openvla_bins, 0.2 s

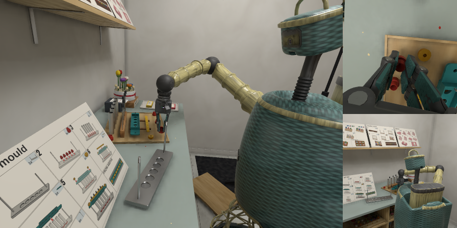R -50 68 970, -9 93 34, -100 -9 -1, 17. Base. Camera 474, 8 -93 -35

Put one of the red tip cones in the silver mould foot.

128 126 127 128 128 128 23 128 128 128
